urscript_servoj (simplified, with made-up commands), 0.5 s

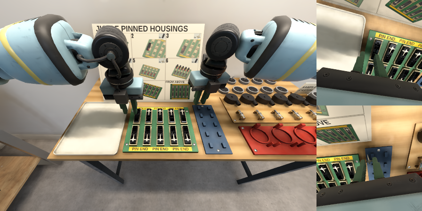R joints 137 35 -94 98 99 -91 55, 539 -161 51, 0 0 -100, 14 -99 0, 19. L joints 138 30 -92 106 -79 91 76, 488 100 56, 0 0 -100, 0 -100 0, 25. Torso joints 262. Base. Head 0 48. Camera 236 0 355, 67 0 -74, 0 -100 0
right: servoj([2.3935, 0.6170, -1.6364, 1.7172, 1.7327, -1.5960, 0.9610])
right: rq_move(212)
left: servoj([2.4056, 0.5202, -1.6072, 1.8510, -1.3775, 1.5848, 1.3291])
left: rq_move(198)
set_torso([0.262])
set_base([0.000, 0.000, 0.0000])
set_head([0.0011, 0.8304])

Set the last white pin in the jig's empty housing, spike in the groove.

right: servoj([2.3688, 0.4515, -1.5915, 1.6627, 1.7272, -1.6095, 0.2316])
right: rq_move(218)
left: servoj([2.5075, 0.8625, -1.5508, 2.0698, -1.2673, 1.6934, 1.2289])
left: rq_move(111)
set_torso([0.261])
set_base([0.000, 0.000, 0.0002])
set_head([-0.0002, 0.8300])
